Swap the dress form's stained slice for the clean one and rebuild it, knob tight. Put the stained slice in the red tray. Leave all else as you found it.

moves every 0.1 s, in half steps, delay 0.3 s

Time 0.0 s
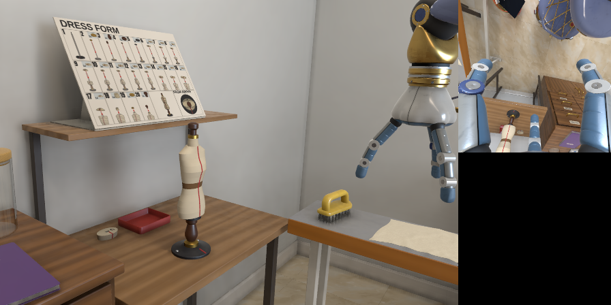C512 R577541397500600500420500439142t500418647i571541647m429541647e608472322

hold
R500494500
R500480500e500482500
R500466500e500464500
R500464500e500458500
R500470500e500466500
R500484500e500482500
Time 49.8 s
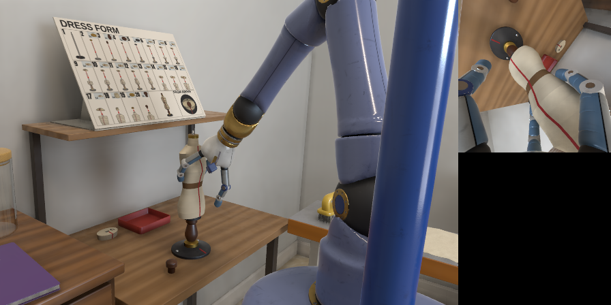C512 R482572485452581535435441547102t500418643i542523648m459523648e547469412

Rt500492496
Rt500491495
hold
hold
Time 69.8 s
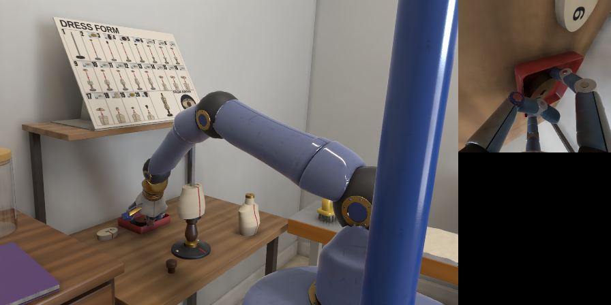C512 R439620522478583551466444576056t500528603i538516649m463515649e497523438

Ri514508500m484509500
Ri521512499m479512499
Ri523513499m477513499
Ri510508498m489508498
Ri496501498m503502498
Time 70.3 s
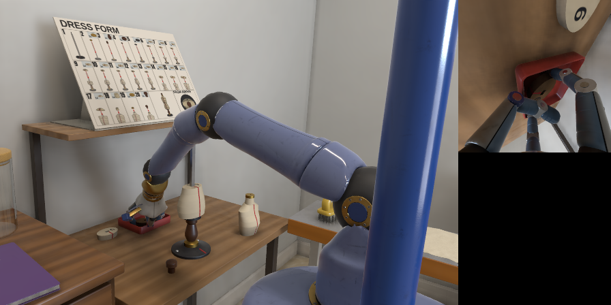C512 R439620522477583551466444576058t500528603i538516649m462516649e496523438

Ri490499499m509500499
Ri492499499m508499499
Rt500500498m505500499
Rt500499497
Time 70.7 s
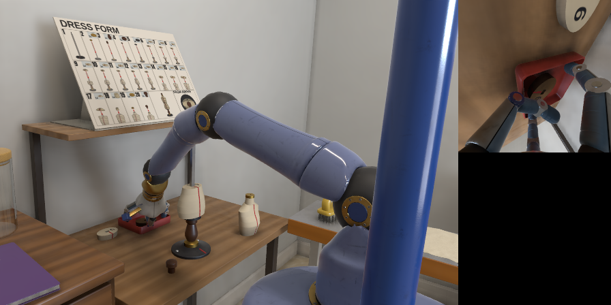C512 R439620522477583551466444576086t500528603i556528648m444528648e497523438

Ri499500500
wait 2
R500484500
R498468498
R490458490t500501501
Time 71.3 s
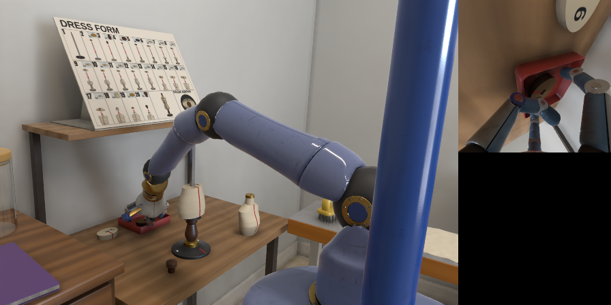C512 R439620522477583551466444576075t500527600i548527647m453527647e497523438

R475460478502500500500
R452468449504500503500t500501502
R432480421506502503500
R428492409
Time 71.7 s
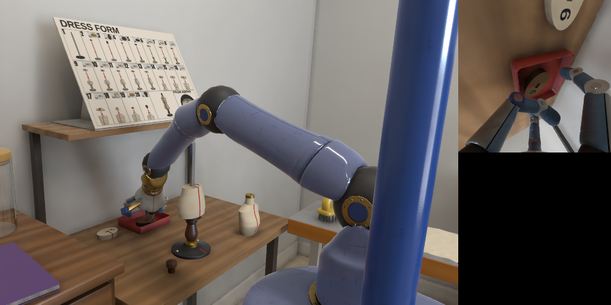C512 R438614521477583551466444575075t500528600i547527647m453527647e497519436

R436500410t500500501
R457508434
R473512459
R489508484
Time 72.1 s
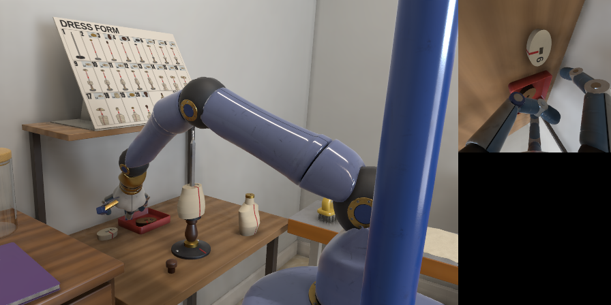C512 R425609506476581554467441574076t500529602i547527647m453527647e489516423

R497502495
hold
hold
R499506504
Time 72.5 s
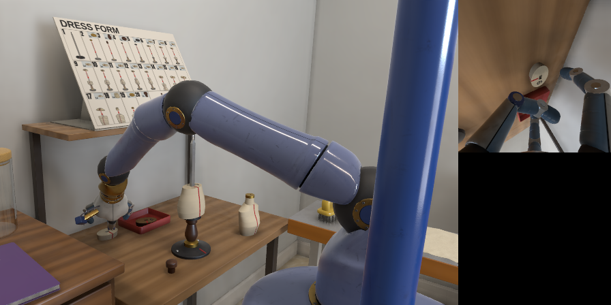C512 R419611495476581554467441574076t500529603i547527647m453527647e484517415

R497514506
R494526509
R492534513500498500500
R492536513
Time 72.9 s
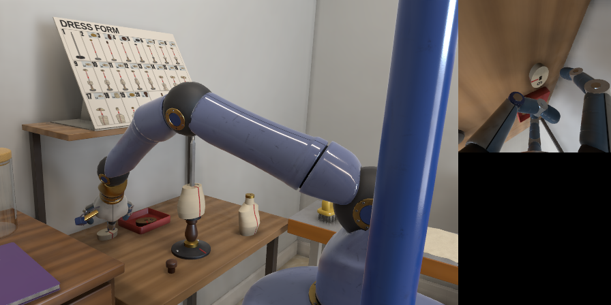C512 R418612496476581554467441574076t500528603i547527647m453527647e484518415

R494530511
R497520508
R499514506
R500508502
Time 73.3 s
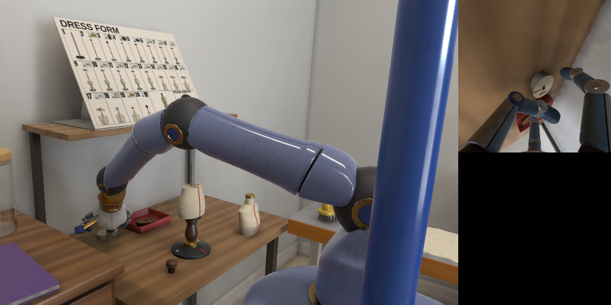C512 R417618498476581554467441574076t500529603i547527647m453527647e483525418

hold
hold
hold
Ri482490500m518490500
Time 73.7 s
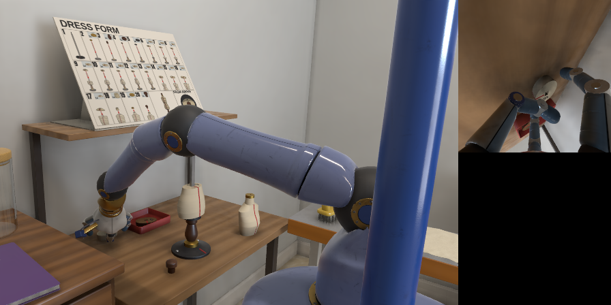C512 R416622499476581554467441574076t500529603i547527647m453527647e482528420

Ri484491501m516491501
Ri484491501m515491501
Ri485491500m514492500
Ri484491499m515492500
Ri483492498m517492499
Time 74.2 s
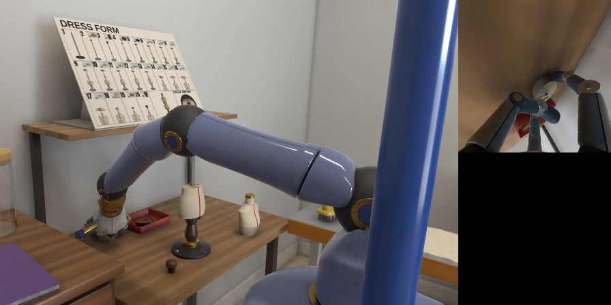C512 R416622499476581554467441574057t500528603i535520648m465520647e482528420

Rm516494498
Ri485495497
hold
hold
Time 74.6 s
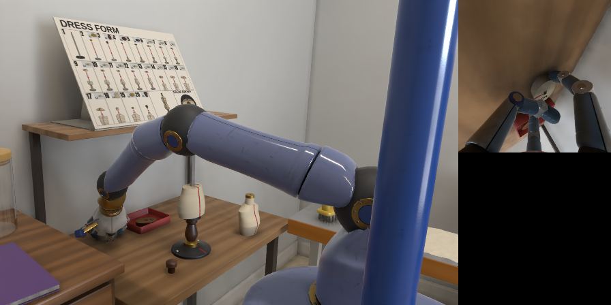C512 R416621499476581554467441573053t500529603i533517650m466517650e482528419

hold
R500494500
R502480500
R513458496
R528438491
R549422484
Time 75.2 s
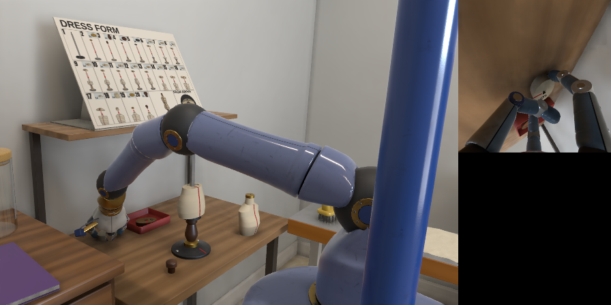C512 R416620499476581554467441574052t500529603i534515650m467516650e482527419

R567414479
R575410476
R577408475
R575406478500504498500
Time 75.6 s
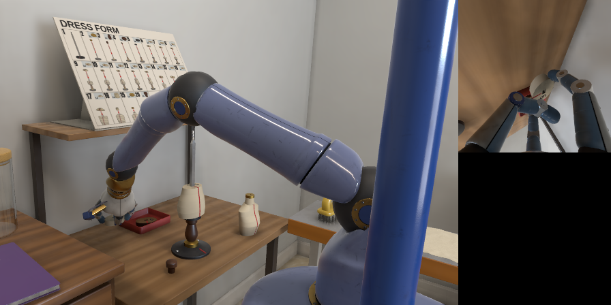C512 R425606497475581554467441573051t500528603i534514650m467515650e486513416

R572402480
R564400481498504498500
R560396484
R553390487498504498500
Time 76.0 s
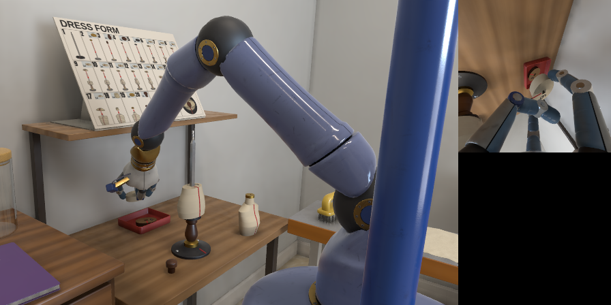C512 R441585492475580555468440573051t500529603i534514650m467515650e499491408

R548386490
R544384493500504498500
R541386497500504498500
R545402496498504500500
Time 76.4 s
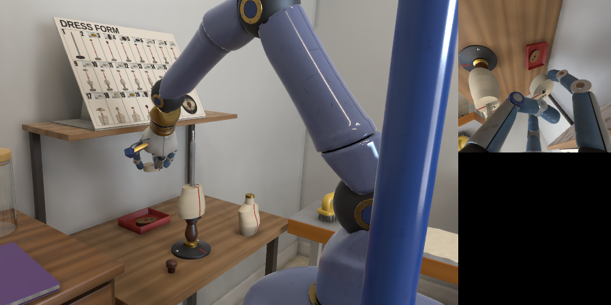C512 R454562488477581555469441574051t500528603i534514650m467515650e515476402

R556420493
R567450489500502498500
R573476486500504498500
R563492488
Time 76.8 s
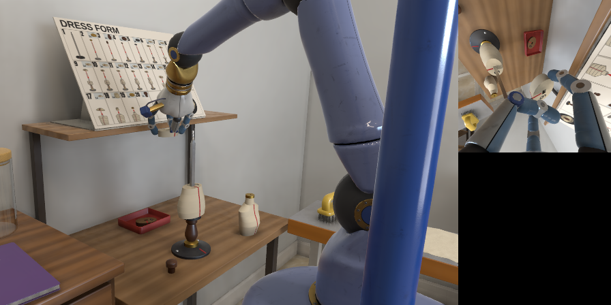C512 R463541487478581555471441575051t500529603i534514650m467515650e530468396

R542500491
R521502495
hold
R500500500
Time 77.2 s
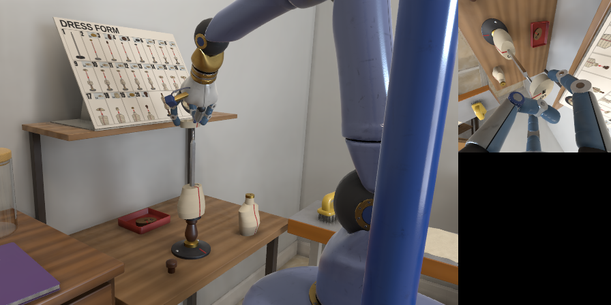C512 R478535485479581555472441576051t500529603i534514650m467515650e544464392

hold
hold
R498500500500502500500
R498502500
R496504497502504502500
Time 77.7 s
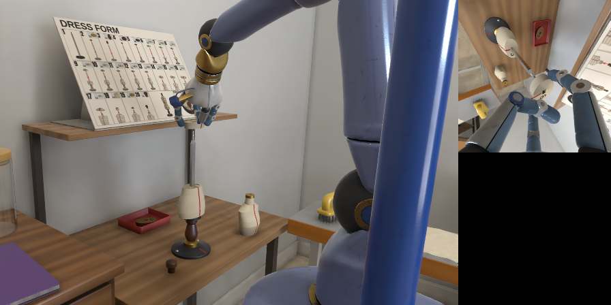C512 R480535484479581555472441576051t500528603i534514650m467515650e546464391

R496506497502508502500
R496508497
R498510500
R500510500
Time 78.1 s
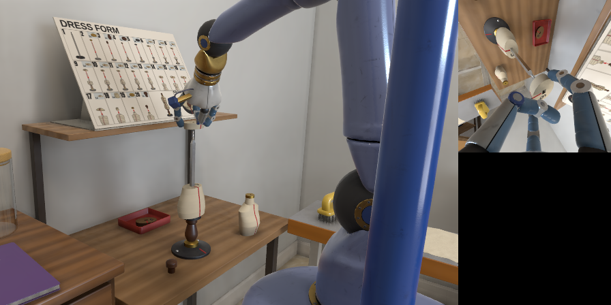C512 R479536484480581556474441576051t500529603i534514650m467515650e545464391

R500510500
hold
hold
hold
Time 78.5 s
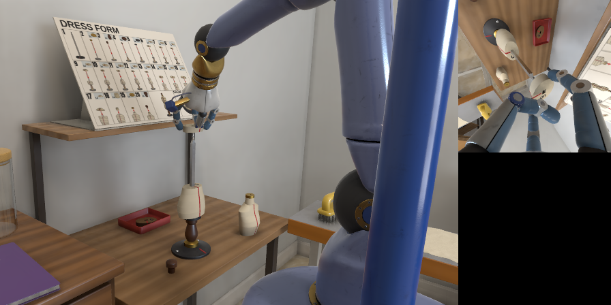C512 R479538484481580556475440577051t500528603i534514650m467515650e544464391

R502508500
R502518500
R500526500
R500532500
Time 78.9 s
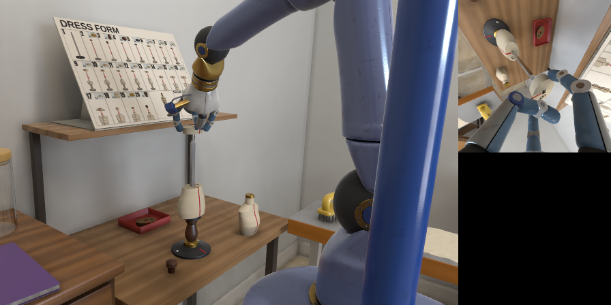C512 R479538484481580557475440576051t500529603i534514650m467515650e544464392

R500532500
R502534500
R500546500
R500558500
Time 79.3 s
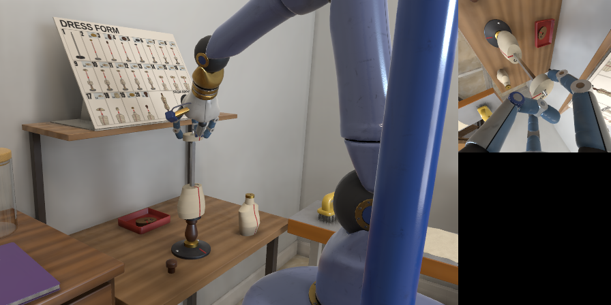C512 R479543484481580556475440577051t500528603i534514650m467515650e542465392

R500564502
R500566500
R500566500
R500564500
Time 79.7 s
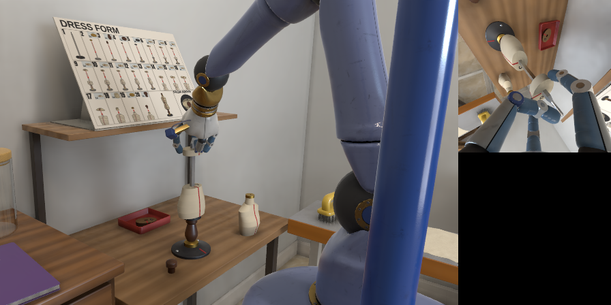C512 R479554484481580556475441577051t500529603i534514650m467515650e538466394

R500548500
R500534500
R502522500
R500514500
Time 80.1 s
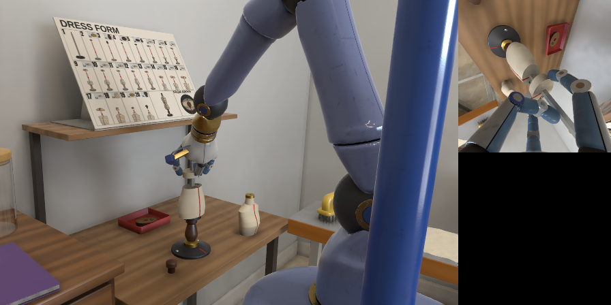C512 R479569484481580557476440577051t500529603i534513650m467515650e529469397

hold
hold
Ri510506500m490506500
Ri523513500m477513500
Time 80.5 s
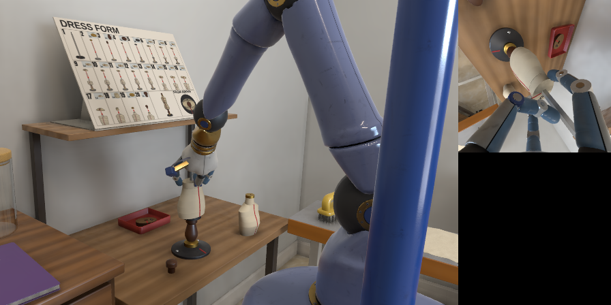C512 R479575484481580557475440576051t500528603i533513650m467515650e524470397

Ri523513500m477513500
Ri521513498m479513498
Ri506507497m494506497
Ri498503497m502503497
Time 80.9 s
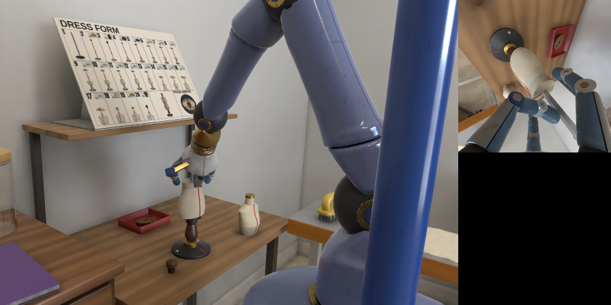C512 R479575484481580557475440576070t500529603i546521650m455522651e524471397

Ri494501498
Rm504500499
Rt500499498m502500499
Rt500499497
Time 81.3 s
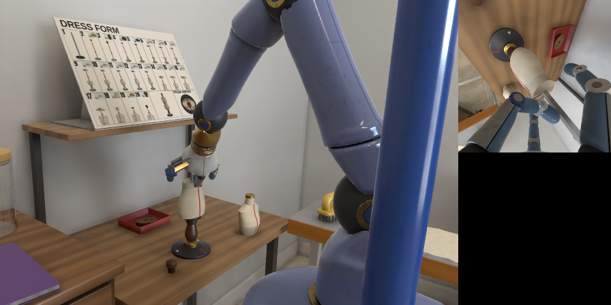C512 R479575484481580556475440576086t500528603i555529647m445530648e524471397

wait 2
R504496487t500500499
R511494469498500500500
R523504449494494499500t500500501
R537522439490486496500
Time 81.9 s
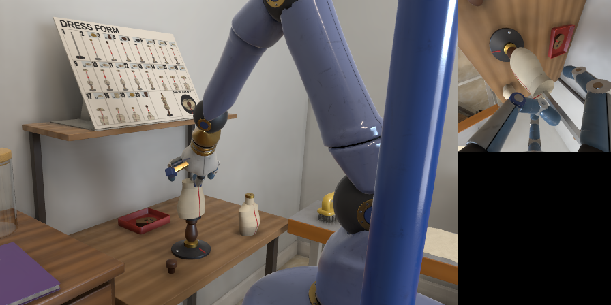C512 R479575483481580556475440577082t500527600i552530647m448530647e524471397

R551540452485482493500
R558548469479482490500t500500501
R556544491477482490500t500501502e540500553
R552536505479484490500
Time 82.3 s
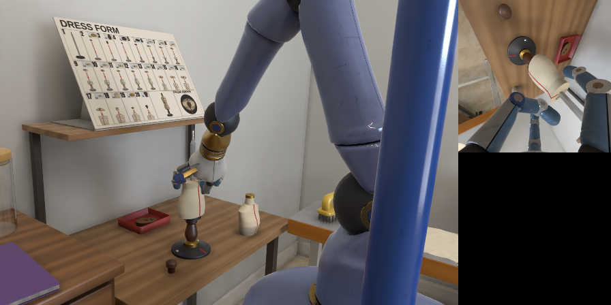C512 R485578472479583551469445577082t500528600i552530647m448530647e530468393

R555538522481480491500
R572546541481474491500
R583550559489470494500
R587548572502468502500
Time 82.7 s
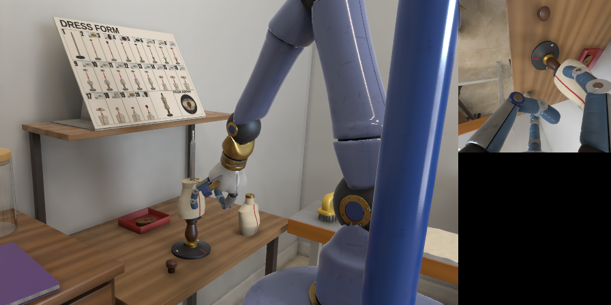C512 R498587471480591536455459579082t500528602i552530647m448530647e538467404

R587544576510468512500
R580540579519472519500t500500499
R574536580524476524500
R569532583523480522500
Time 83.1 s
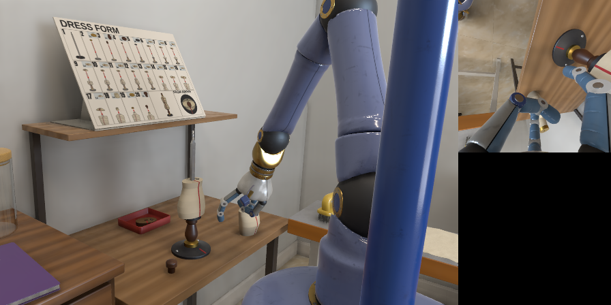C512 R515598484475593526437464568083t500529602i552530647m448530647e552473423

R563528580517486519500t500500501
R544524560510492512500
R524518537505498505500
R509512516
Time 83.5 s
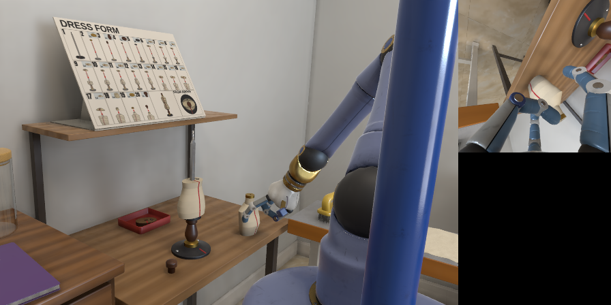C512 R528605500458585532433447552083t500529601i552530647m448530647e587490437

hold
R500500500
hold
R500500500
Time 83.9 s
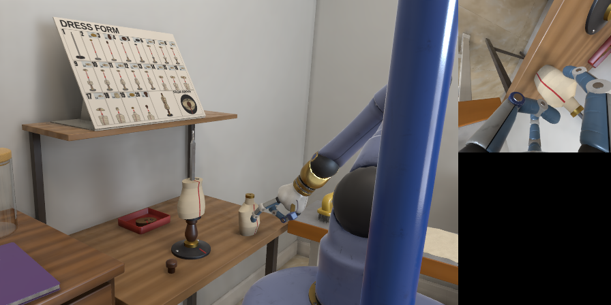C512 R534609509452581534435441547083t500529603i552530647m448530647e598501440

Rt500499502i503502500m497502500
Rt500489518
Rt500480530
Rt500482523
Rt500482515
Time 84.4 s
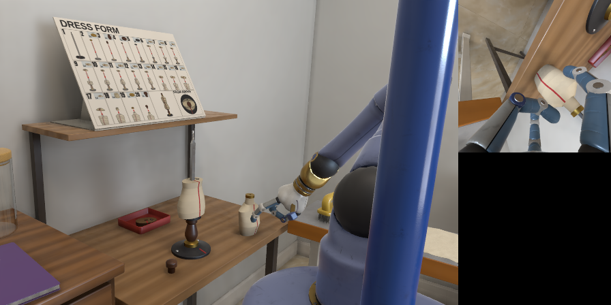C512 R534609509452581534435441547084t500528604i553530647m447531647e598501440

Rt500473517
Rt500463521
Rt500461518
Rt500457510
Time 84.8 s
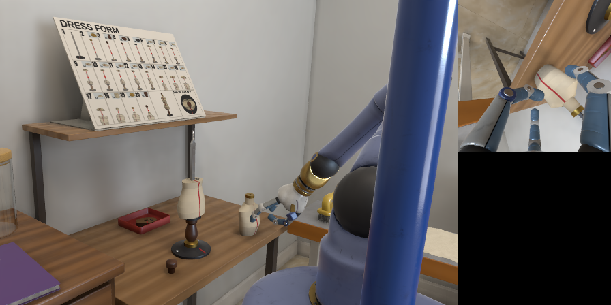C512 R534609509452581534435441547072t500506632i555531647m446532647e598501440

Rt500459501
Rt500465496
Rt500465492
Rt500467488
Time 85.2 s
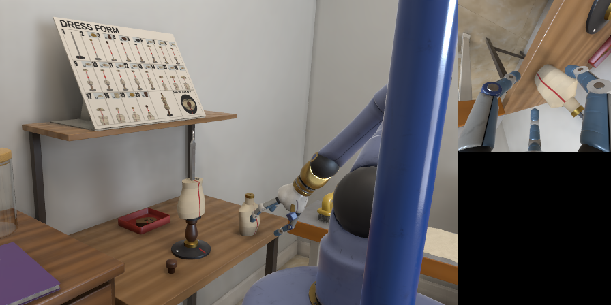C512 R534609509452581534435441547097t500457654i555531647m446532647e598501440

Rt500469485
R497504504t500475485
R493510507t500485490
R485520514t500494495
